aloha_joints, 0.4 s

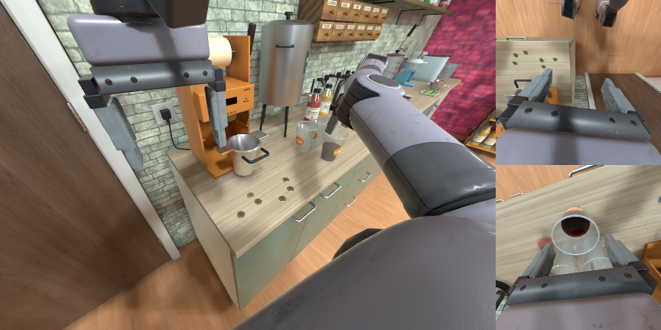R joints 101 23 92 38 87 91 114, 503 -621 152, 16 2 -99, -10 99 0, 94. L joints 133 0 -93 77 -47 97 -101, 339 -46 322, 0 0 -100, 0 100 0, 94. Torso joints 319. Camera 135 -39 435, 70 -36 -62, -46 -89 0
[2.324, -0.005, -1.618, 1.335, -0.824, 1.692, -1.770, 1.00, 1.769, 0.393, 1.603, 0.664, 1.522, 1.583, 1.984, 1.00, 0.319]

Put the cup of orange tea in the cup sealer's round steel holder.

[2.324, -0.005, -1.618, 1.336, -0.824, 1.692, -1.770, 1.00, 1.738, 0.402, 1.621, 0.667, 1.535, 1.555, 1.973, 1.00, 0.319]
